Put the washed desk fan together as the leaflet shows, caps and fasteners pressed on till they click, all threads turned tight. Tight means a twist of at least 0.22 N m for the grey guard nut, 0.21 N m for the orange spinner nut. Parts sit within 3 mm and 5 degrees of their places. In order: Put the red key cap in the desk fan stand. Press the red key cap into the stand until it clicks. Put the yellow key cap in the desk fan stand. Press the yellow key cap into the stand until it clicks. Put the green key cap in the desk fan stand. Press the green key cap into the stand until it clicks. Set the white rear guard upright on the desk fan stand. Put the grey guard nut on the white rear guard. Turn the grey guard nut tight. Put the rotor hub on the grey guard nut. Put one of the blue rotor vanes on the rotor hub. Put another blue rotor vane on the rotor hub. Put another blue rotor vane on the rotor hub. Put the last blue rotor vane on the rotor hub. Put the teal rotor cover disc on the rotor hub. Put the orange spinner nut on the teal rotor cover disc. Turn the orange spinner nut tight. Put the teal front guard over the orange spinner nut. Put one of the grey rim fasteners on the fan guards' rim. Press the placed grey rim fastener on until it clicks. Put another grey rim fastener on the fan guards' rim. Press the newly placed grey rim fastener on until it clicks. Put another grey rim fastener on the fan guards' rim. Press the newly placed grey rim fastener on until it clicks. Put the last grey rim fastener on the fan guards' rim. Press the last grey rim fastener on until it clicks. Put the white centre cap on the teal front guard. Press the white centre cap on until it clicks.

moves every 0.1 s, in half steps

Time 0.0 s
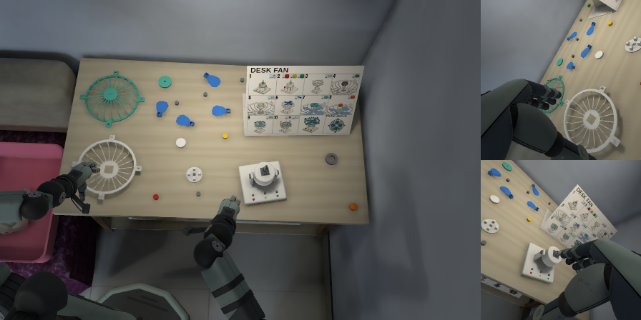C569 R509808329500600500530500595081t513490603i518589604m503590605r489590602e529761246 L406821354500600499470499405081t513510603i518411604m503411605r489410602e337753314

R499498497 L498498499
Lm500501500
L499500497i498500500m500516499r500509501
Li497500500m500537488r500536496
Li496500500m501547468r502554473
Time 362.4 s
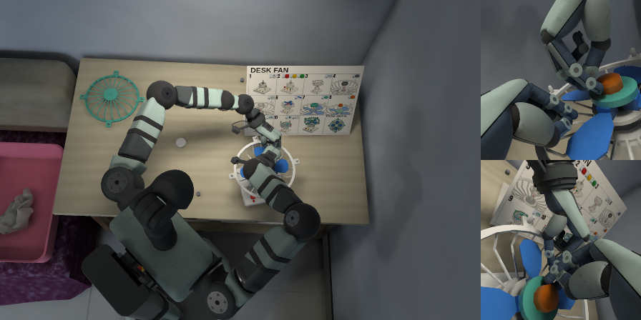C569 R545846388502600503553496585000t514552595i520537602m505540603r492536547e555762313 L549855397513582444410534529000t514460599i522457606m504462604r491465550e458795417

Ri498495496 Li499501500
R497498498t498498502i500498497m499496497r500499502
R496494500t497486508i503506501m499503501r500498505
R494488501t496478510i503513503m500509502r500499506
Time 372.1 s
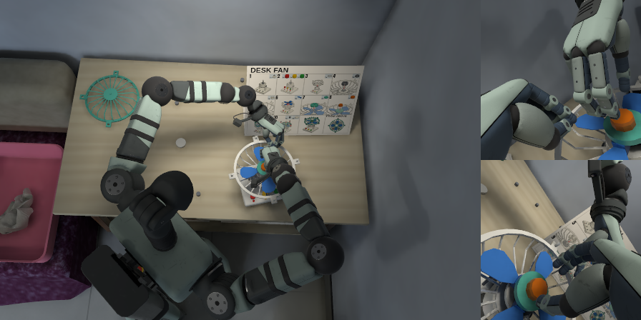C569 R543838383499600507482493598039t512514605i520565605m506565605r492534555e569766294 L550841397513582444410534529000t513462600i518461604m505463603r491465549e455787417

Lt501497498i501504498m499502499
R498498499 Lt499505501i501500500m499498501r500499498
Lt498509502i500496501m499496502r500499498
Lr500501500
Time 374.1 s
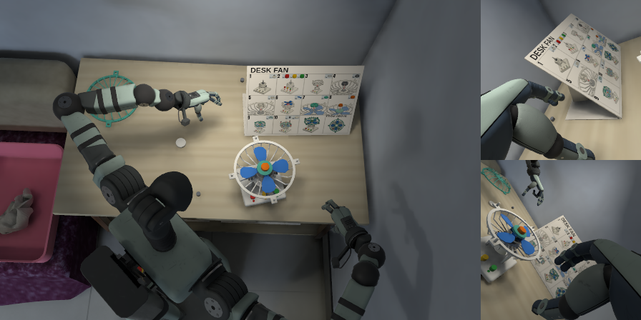C569 R591817329486593534464464586052t513507605i520572605m506572605r492534555e571786235 L492844433537593493433522429078t512506604i519417606m505414606r491467555e389799406

R557486439505496503500 L406518545501436514500
R533490462502498501500 L404520544499434513500
R512492484 L405520543497434512500m500499500
L405518543497434512500
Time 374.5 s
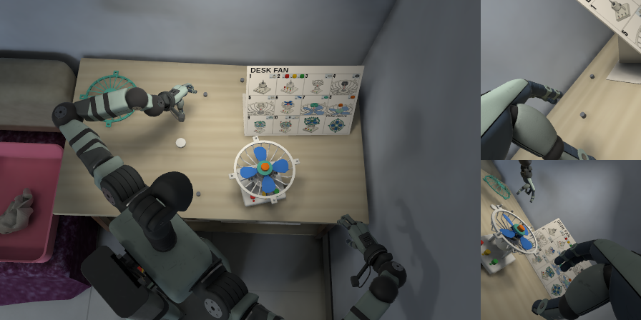C569 R599815320484592537463460584052t513507605i520572605m506572605r492534555e570786234 L475848441530595506465517408081t512510603i519413605m505411605r491467555e386807404

L407518544494434513500e517448515
L420516538494444510500e520454517
L444514526495460509500e520460513
L457508520497468505500e516452508
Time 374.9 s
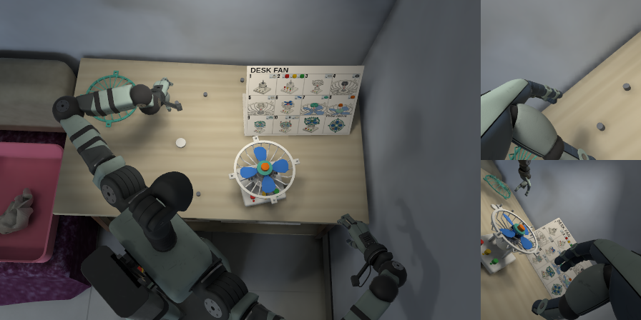C569 R599814320485592536463461584052t513507605i520572605m506572605r492534555e570786234 L456852450517598513507511401081t512510603i519412605m505410606r491467555e389800406

L458508519497470505500e513454506
R499500497 L455508519497472505500e512456503
L438516525494462506500e521448504
L416520537492446505500e530434504
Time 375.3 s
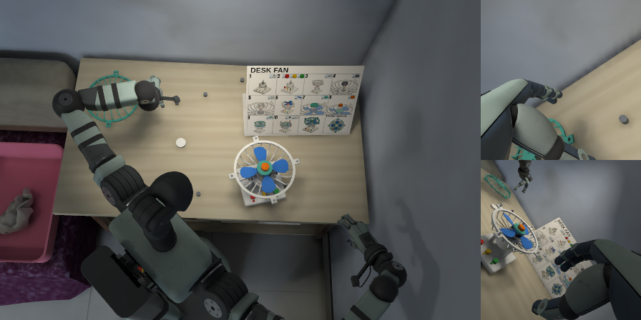C569 R599815320485592536463461584052t513507605i520572605m506572605r492534555e570786234 L446855455511599513530509405081t512510603i519412605m505410606r491467555e392791407

L401524542490438505500e542426505
L394528543490436505500e551428505
L389530542490436505500e556442509
L387530543489440503500e559462515
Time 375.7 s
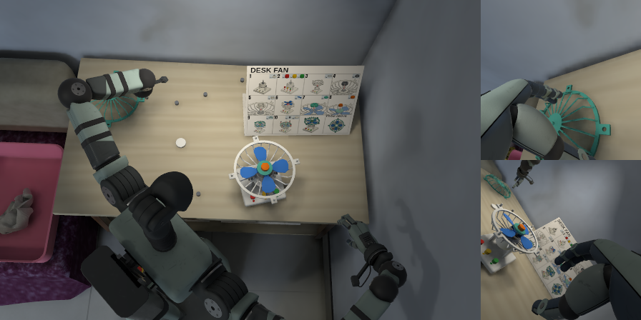C569 R599815320485592536463461584052t513507605i520572605m506572605r492534555e570786234 L424861464502600508569504428081t512510603i519412605m505410606r491467555e401777408

L388532541490444501500e545492518
L390534533491450499500
L407534520493460500500
L430528511496472500500
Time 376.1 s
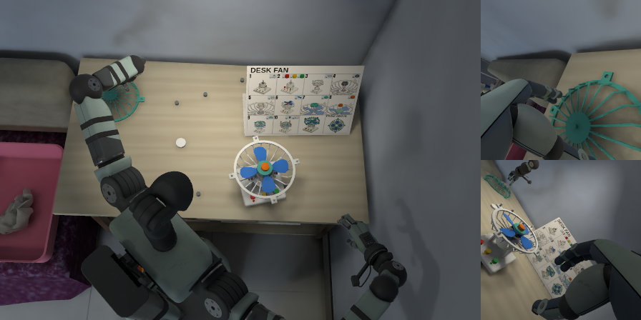C569 R599815320485592536463461584052t513507605i520572605m506572605r492534555e570786234 L401868471500600501591500458081t512510603i519412605m505410606r491467555e407779412

L455520500497482501500
L475516491498490499500
L488510488500494500500
L495506490500496500500
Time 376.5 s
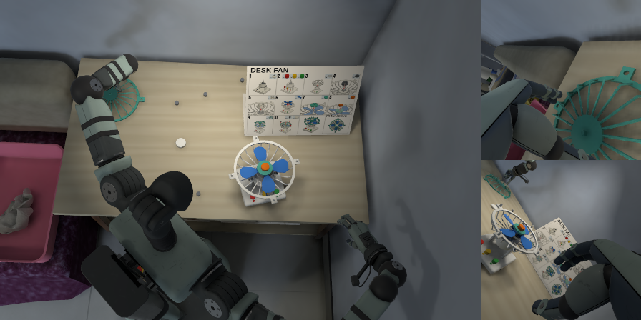C569 R599815320485592536463461584052t513507605i520572605m506572605r492534555e570786234 L395872470500600500594499467081t512510603i519412605m505410606r491467555e406783413

hold
hold
hold
L499498497
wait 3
Li499499499m500506500
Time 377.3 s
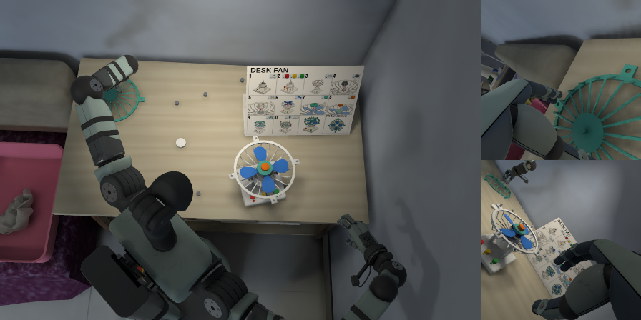C569 R599815320485592536463461584052t513507605i520572605m506572605r492534555e570786234 L395872469500600500594500467081t512510603i519412605m505410606r491467555e406783413

Li497499499m499526496
Li495499499m499546479
Li495497499m500543465
Lm500525463
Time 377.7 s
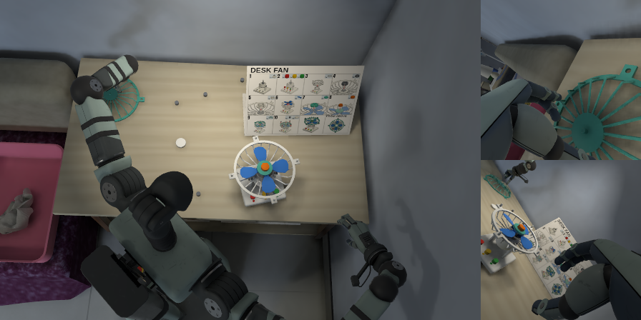C569 R599815320485592536463461584052t513507605i520572605m506572605r492534555e570786234 L395872469500600500594500467063t512510603i515414605m504455586r491467555e406783413

hold
Lm501502491
Lm500501497
hold
Lm500500499
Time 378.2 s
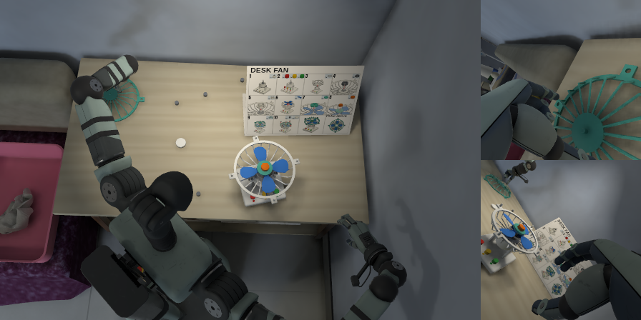C569 R599815320485592536463461584052t513507605i520572605m506572605r492534555e570786234 L395872469500600500594500467061t512510603i513411604m505463563r491467555e406783413

hold
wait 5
L501522491500498500500
L503544488
L502550489
